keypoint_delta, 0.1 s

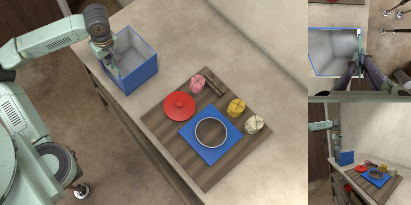R -187 977 546, -1 100 0, -75 -1 -66, 4. Base. Camera 1972, -3 93 37, 100 3 0

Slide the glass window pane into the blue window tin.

R500528500496500497503500503 B500500500
